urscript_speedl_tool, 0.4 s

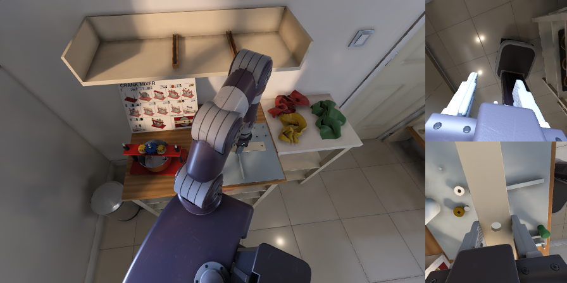R 124 754 438, -4 100 0, 9 1 -100, 48. L -393 604 -171, 0 100 0, 40 0 92, 60. Base. Head -67 58. Camera 897, 0 85 53, 100 0 0

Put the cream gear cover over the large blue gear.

speedl(in_tool([-0.184, -0.011, -0.134, 0.00, 0.01, 0.07]), a=5) # right
rq_move(153) # right
speedl(in_tool([0.000, 0.000, 0.000, 0.00, 0.00, 0.00]), a=5) # left
rq_move(92) # left
set_base([0.000, 0.000, 0.000])
set_head([0.00, 0.00])
